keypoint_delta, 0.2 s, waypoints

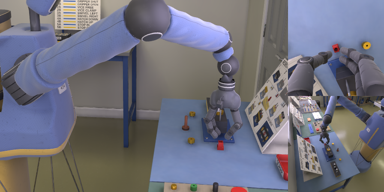R 301 618 1296, 0 100 0, -86 0 50, 22, tips 0 -23 177, 15 22 178, -15 21 178. Base. Camera 680, 0 34 94, 100 -1 0

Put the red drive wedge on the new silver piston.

R501525500496500503504500498t500500500i500500500m500500500
